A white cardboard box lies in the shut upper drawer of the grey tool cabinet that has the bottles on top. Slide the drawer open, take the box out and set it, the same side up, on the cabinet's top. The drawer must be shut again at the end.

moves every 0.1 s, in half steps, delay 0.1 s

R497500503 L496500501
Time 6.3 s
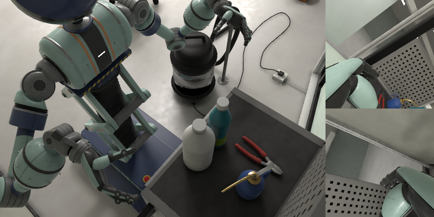C558 R467672304600497500502541409096t515488623i521606624m504606625r487607622e360719309 L544695438472503404405486528096t515512623i521394624m504394625r487393622e490760503

R495504504504496501500t500503501i500497501m500496500r500496500 L497498503
R493514505513488502500t500507501i500493501m500493500r500493500
R491526503523482505500t500510501i500490501m500490500r500490500
R489538506532476507500t500511500i500490500m500489500r500490500
R487546511543472512500t500510500i500490500m500489500r500490500
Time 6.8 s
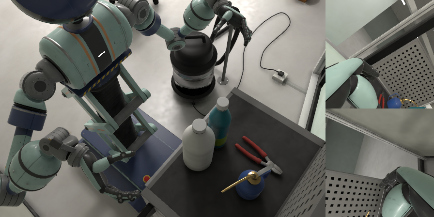C558 R466678305599499512511555417082t515498624i521595626m504596625r488596622e355719311 L544695439472503404405486528096t515512623i521394624m504394625r487393622e490761503

R486554514550470516500t500510500i500490500m500489500r500489500
R483558517557472518500t500511500i500490500m500489500r500489500
R481560519562474520500t500502500i500495500m500494500r500494500
R480556522563478522500t500513500i500494500r500495500
R481556524564480524500t500501500i500499500m500499500r500499500e524520502
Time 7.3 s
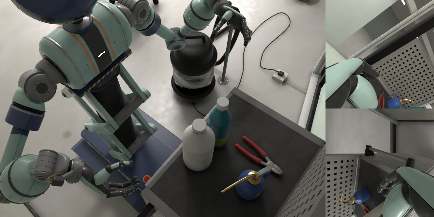C558 R463693310593501536514590460057t515511625i521582626m504583625r488583622e349721314 L544695438472503404405486528096t515512623i521394624m504394625r487393622e490760503

R482554526565484528500t500503500i500496500m500496500r500497500e530522500
R482552526563488528500t500507499i500494499
R482552528564490530500t501523496i500486498m500493499r500498500
R480548528563492528500t500501500i500499500m500499500
R482544528563496528500t500493501i500505501
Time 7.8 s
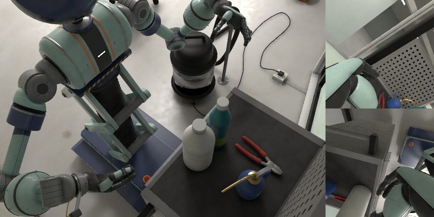C558 R459706317589500545494599513032t515527623i521571624m504577625r488580622e350724315 L544695438472503404405486528096t515512623i521394624m504394625r487393622e489760503

R484546527564498530500
R484546527564500530500
R484544525563502528500t500498500
R485542524565504528500
R488540526564504526500
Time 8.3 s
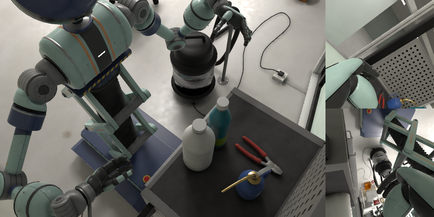C558 R455719324590496543469565569048t515515624i521579626m504578625r488580622e349731319 L544695438472503404405486528096t515512623i521394624m504394625r487393622e489760503

R488540526564504526500
R490540525566506525500
R491538522568508522500e506548534
R493538522567510521500e505550538
R493538522566510519500e502548540
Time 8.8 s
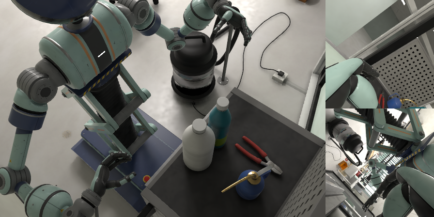C558 R454730329594492534467506594048t515515624i521579626m504578625r488580622e345741328 L544695438472503404405486528096t515512623i521394624m504394625r487393622e489760503

R494536519566510519500e498544543
R498538518567512516500
R500538517569514514500
R502538516568514512500
R503536514567516510500
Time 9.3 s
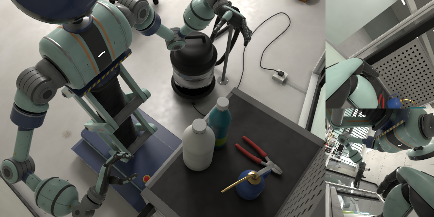C558 R454740333598490517480445581048t515515624i521579626m504578625r488580622e340752343 L544695438472503404405486528096t515512623i521394624m504394625r487393622e489760503

R506536511567518508500
R510536509565518504500
R512534509562518501500
R513532506556518501500
R512528504549516501500
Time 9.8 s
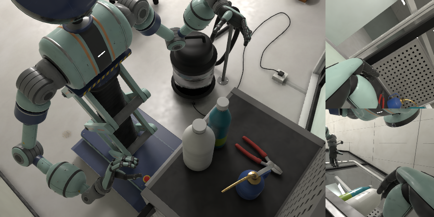C558 R457749334599490495493408539048t515515624i521579626m504578625r488580622e341762364 L544695438472503404405486528096t515512623i521394624m504394625r487393622e489760503

R511526502544516499500
R511522500539514497500
R510520498533512497500
R508514499526510497500
R506512500521508499500
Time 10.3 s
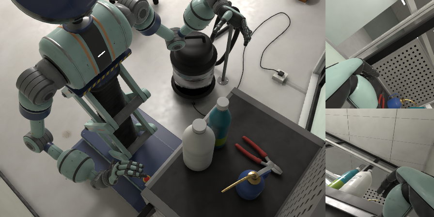C558 R461755334598492481494400507048t515515624i521579626m504578625r488580622e345768379 L544695439472503404405486528096t515512623i521394624m504394625r487393622e489760503

R504508501513506500500
hold
hold
hold
hold
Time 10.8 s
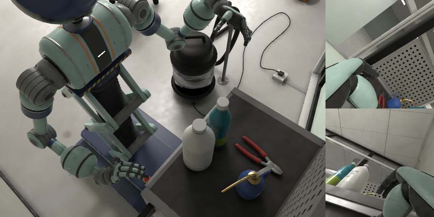C558 R462756333597493478494400502048t515515624i521579626m504578625r488580622e346768382 L544695438472503404405486528096t515512623i521394624m504394625r487393622e489760503

hold
R497496503
R497494503
R496496501
hold
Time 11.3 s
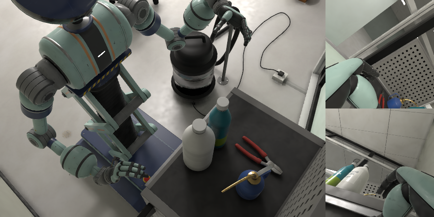C558 R461756334597493478494400502048t515515624i521579626m504578625r488580622e346768382 L544695438472503404405486528096t515512623i521394624m504394625r487393622e489760503

hold
R511500494t500502500i500498500m500498500r500498500
R522500484t500505500i500495500m500495500r500495500
R527500480501500497500t500505500i500494500m500495500r500495500
R525500480t500505500i500494500m500495500r500495500
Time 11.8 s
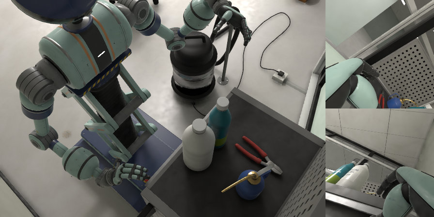C558 R464756331597493478493400502042t515518624i521576626m504575625r488577622e348769380 L544695439472503404405486528096t515512623i521394624m504394625r487393622e489760503

R521500486t500504500i500494500m500495500r500495500
R514500491500502500500t500504500i500494500m500495500r500495500
R507498495t500504500i500494500m500495500r500495500
Rt500504500i500494500m500495500r500495500
R498498501t500505500i500494500m500495500r500498500
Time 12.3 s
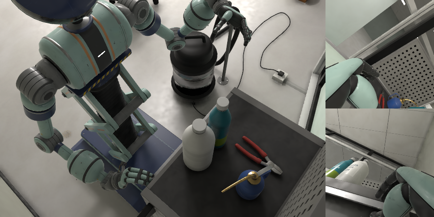C558 R469756328597492477492400501026t515525625i521565626m504567625r488569622e354770378 L544695439472503404405486528096t515512623i521394624m504394625r487393622e489760503

Rt500505500i500494500m500495500r500501500
Rt500505500i500494500m500500499r500501500
Rt500505500i500494500m500500499
Rt499500500i500493500
Rt500501499i500496499r500499500
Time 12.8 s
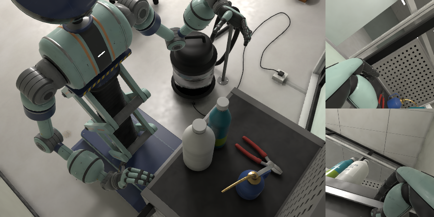C558 R469756328597492477492400501016t515530625i521557626m504566625r488569622e354770378 L544695438472503404405486528096t515512623i521394624m504394625r487393622e489760503

Rt501517495i499490496m500496499r500497499
Rt504533487i499482491m500491497r500495499
Rt505537483i499478489m500490496r500494498
Rt504530487i498480491m500494498
Rt505533484i497478489m500497499
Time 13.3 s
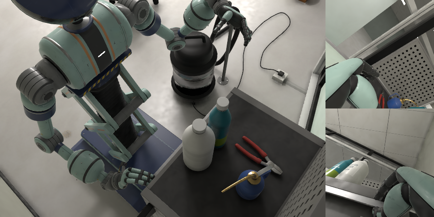C558 R469756328597492477492400502008t514534624i521556626m504558622r488568621e354771378 L544695438472503404405486528096t515512623i521394624m504394625r487393622e489760503

Rt507537480i500475487m501496498
R494498502t508539479m501495498
R486498509
R477496519t507538479i498474486
R459496534
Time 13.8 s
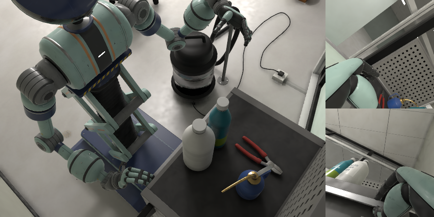C558 R468756329597492477492400502008t514534624i521556626m505558623r488568621e353770379 L545695438472503404405486528096t515512623i521394624m504394625r487393622e489760503

R443496548501498502500
R429496562
R421498569
R413498576
R410498579
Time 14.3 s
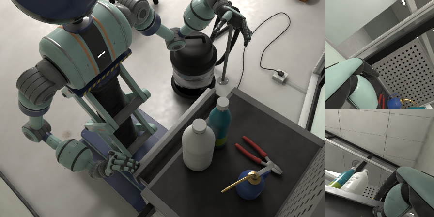C558 R450756344597492477492400502008t514534624i521556626m505558623r488568621e336764392 L544695438472503404405486528096t515512623i521394624m504394625r487393622e489760503

R413498578t508538479e439458554
R419498571e447458549
R429498564
R439498556
R447498549
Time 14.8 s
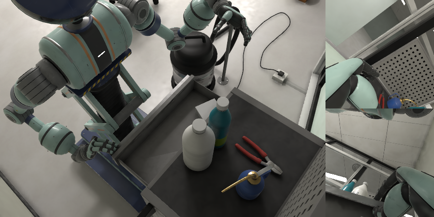C558 R431756361597492476492400502008t514534624i521556625m505558623r488567620e321751406 L544695438472503404405486528096t515512623i521394624m504394625r487393622e490760503

R455498542t509539479i498475487m500495497
R467498533
R475498526
R486498516
hold
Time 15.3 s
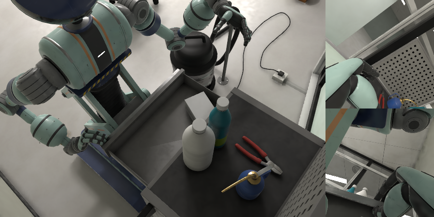C558 R422756368597492476492400502008t514534624i521556625m505557622r488567620e315745411 L544695438472503404405486528096t515512623i521394624m504394625r487393622e490760503

hold
hold
Lt500503499i500496498m500498499
Lt500511495i500488494m500491495r500495498
Lt500518489i500482489m500488492r500489494
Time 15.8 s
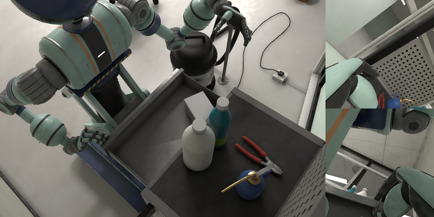C558 R422756368597492476492400502008t514534624i521556625m505557622r488567620e315745411 L544695438472503404405486528096t515516622i521392623m504391624r487392621e490760503

Lt504520485i500478484m500481486r500480487
Lt500514488m500487490r500485489
Rt510539478r500496500 Lm500490492
Li500497496m500495496r500494494
hold
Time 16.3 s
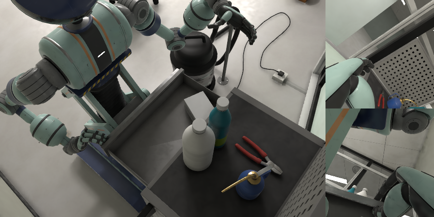C558 R422756368597492476492400502008t514534624i521556625m505557622r488567620e315745411 L544695438472503404405486528096t515536607i521371608m504372610r487373609e490760503

R499498504 L499500503501500497500t500498501i500503502m500502502r500503502
R491498512 L503502497505496490500t500495504i500505504m500505504
R483498519 L509506490510492481500i500505504m500505504
R473498527 L511510483514488469500t500497504i500503503m500503503
R470498530 L513514478519486459500t500499501i500501500m501500500
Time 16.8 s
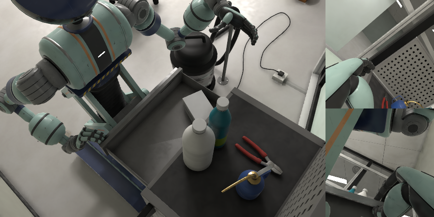C558 R419756370597492476492400502008t515534624i521556625m505558622r488567621e314742412 L546697436477513403403497522096t515532611i521376612m504375613r487375610e490760503

R474498528 L513520470522486449500t500493504i500505503m500503501
R482498521 L509524461526486442500t500499501i500500501m500500501
R492498513 L503528456526488437500t500497502i500502501m500502501
R498498507 L498528454525492434500t500504498i500498499m500499500
L493530456525498434500t500502499
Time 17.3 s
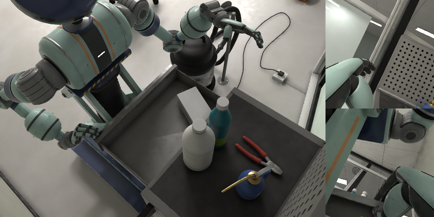C558 R415756374597492476492400502008t515534624i521556625m505557622r488567621e312738414 L550704425502540408412544517096t515529613i521378613m504377614r487375610e485763501

L484532457527502433500
L479532459527506433500
L476534462528510435500e496496518
L471536466530514436500e507486531
L465536468530520436500e519472546
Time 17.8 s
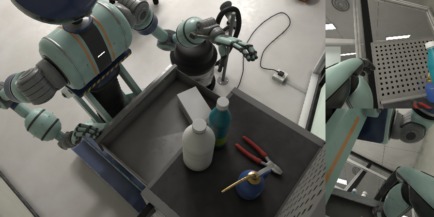C558 R415756374597491476492400502008t515534624i521556625m505557622r488567621e311739414 L545714413525553419453580538096t515530612i521376612m504376614r487375610e480763507

L463534473531524440500
L460538476532526442500
L455538482531530444500
L453538487532534446500e559430551
L452538492534538445500e563428539
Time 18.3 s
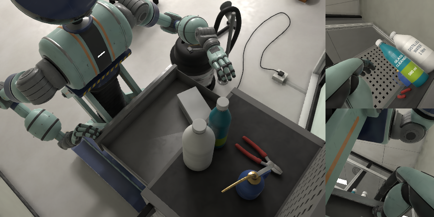C558 R415756374597492476492400502008t514534624i521556625m505557622r488567621e311739414 L534724407536559428510575566096t515530612i521376612m504376614r487375610e488748525

L452538496533540450500e561434523
L449538501532544452500e558442513
L449538506531546455500
L453536511528544460500
L456532514526542465500
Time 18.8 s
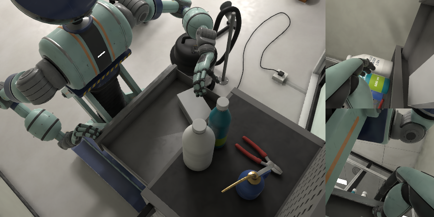C558 R415756374597492476492400502008t515534624i521556625m505557622r488567621e311739414 L522735406535563431563539567096t515530612i521376612m504376614r487375610e499734531

Rt511539478 L461528516521538471500
L464526517518536474500
L467522516516530479500
L474518516513526483500
L479514514510520486500
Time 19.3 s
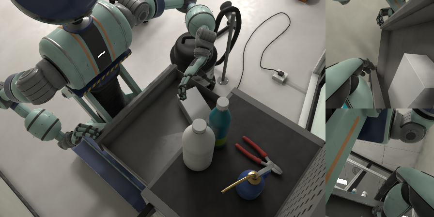C558 R415756374597492476492400502008t515534624i521556625m505557622r488567621e311739414 L513742409529567432587512548096t515530612i521376612m504376614r487375610e505727531

L485510512507516491500
L491506510
L496502508501502497500
hold
hold
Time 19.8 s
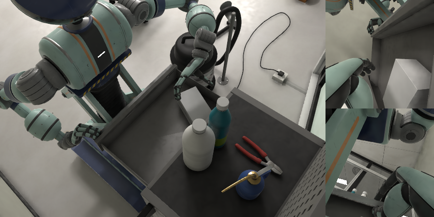C558 R415756374597492476492400502008t515534624i521556625m505557622r488567621e311739414 L511743410527568432590506542096t515530612i521376612m504376614r487375610e506726530

hold
hold
L498498507
L497498510
Ri499476488m500494497 L497498510
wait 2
L501514496t500499501i500501501m500501501
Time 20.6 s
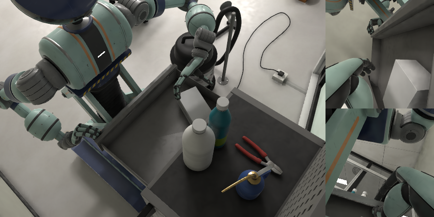C558 R415756374597492476492400502008t515534624i520556625m505557622r488567621e311739414 L511743410527568432590506542096t515530612i521376612m504376614r487375610e506726531

L502530487498500501500t500495503i500505504m500504504r500504503
L501542480m500505504r500507506
L503546478i500506504m500506504r500504504
L501542480i500506504m500506504r500505503
L501532485t500499501r500504503
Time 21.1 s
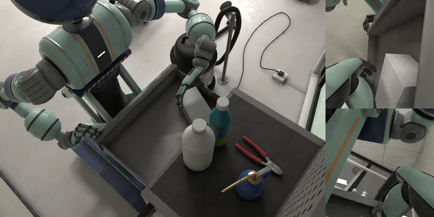C558 R415756374597492476492400502008t515534624i520556625m505557622r488567621e311738414 L511753404526568431590507542096t515525615i521383618m504383619r487381615e505734525

L500524489500500500500t500498501
L502518493t500497502
L501510497t500496502m500501500r500501500
L499502503t500496501i500503501m500502500
Lt500501500i501500500m500501500
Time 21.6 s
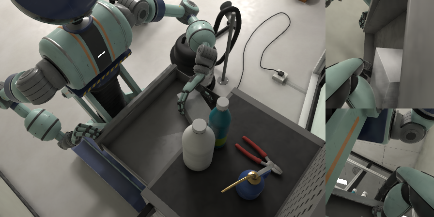C558 R415756374597492476492400502008t515534624i520556625m505557622r488567621e311738414 L512758402526568431591507542096t515520618i521387620m504386621r487385617e505737522

Lt500500501i500501500
Lr500501501
Lt500495503i500503503m500504503r500505503
Lt500493504i500502502
Lt500493504i500504503m500505503r500505503
Lt500494502i500502500m500505502r500505502
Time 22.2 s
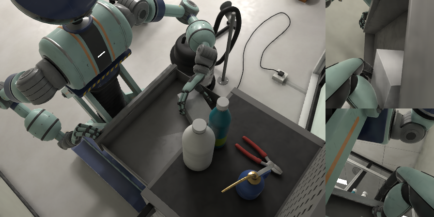C558 R415756374597492476492400502008t515534624i520556625m505557622r488567621e311738414 L512757402526568431591507542096t515516621i520389622m504390624r488390620e505737522

Lt500498501m500505502r500505502
Lm500505501r500505501
Lm500504500r500505500
Lm500505500r500505500
Lm500505500r500505500
Rm500494496r499497500 Lm500506500r500505500
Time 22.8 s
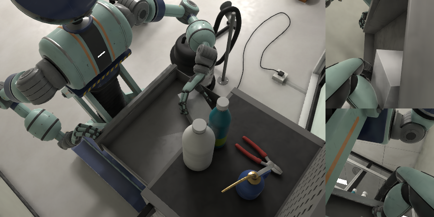C558 R415756374597492476492400502008t515534624i520556625m505557622r488567621e311738414 L512757402526568432591507542096t514516622i521389621m504400625r488401622e505737522

Lm500505500r500505500
Lt501489503i500504501m500502500r500498500
Lt501471506i500514504m500507501
Lt502454503i500523505m500513500
Lt501455500i500523504m500519499
Lt501459499i500525504m500524498r500501500
